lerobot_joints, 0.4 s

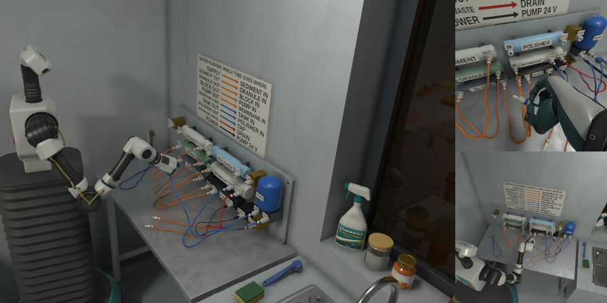R joints 22 14 120 27 -94 50, 523 -205 1057, 16 59 -79, 93 -37 -9, 0, tips 18 37 106, 21 53 108, 7 45 63, -10 43 56, -22 42 51. Torso joints 397. Base. Camera 108 -1832 1970, 36 82 -44, 93 -38 5
{"j1.pos": 22.4, "j2.pos": 14.0, "j3.pos": 120.0, "j4.pos": 27.4, "j5.pos": -93.9, "j6.pos": 50.5, "grip.pos": 0, "thumb_x.pos": 17.8, "thumb_y.pos": 36.9, "thumb_z.pos": 106.2, "index_x.pos": 21.1, "index_y.pos": 53.3, "index_z.pos": 108.0, "middle_x.pos": 6.7, "middle_y.pos": 44.7, "middle_z.pos": 62.5, "ring_x.pos": -10.0, "ring_y.pos": 43.0, "ring_z.pos": 55.7, "little_x.pos": -21.9, "little_y.pos": 41.9, "little_z.pos": 50.6, "t1.pos": 396.9, "forward.pos": 0.0, "left.pos": 0.0, "turn_left.pos": 0.0}

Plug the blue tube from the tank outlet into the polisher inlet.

{"j1.pos": 35.0, "j2.pos": 1.5, "j3.pos": 106.2, "j4.pos": 11.1, "j5.pos": -102.1, "j6.pos": 70.2, "grip.pos": 0, "thumb_x.pos": 18.7, "thumb_y.pos": 47.9, "thumb_z.pos": 100.6, "index_x.pos": 20.7, "index_y.pos": 42.8, "index_z.pos": 101.4, "middle_x.pos": 6.6, "middle_y.pos": 44.8, "middle_z.pos": 62.9, "ring_x.pos": -10.0, "ring_y.pos": 42.6, "ring_z.pos": 55.8, "little_x.pos": -21.5, "little_y.pos": 41.9, "little_z.pos": 50.6, "t1.pos": 396.9, "forward.pos": 0.1, "left.pos": -0.1, "turn_left.pos": 0.0}
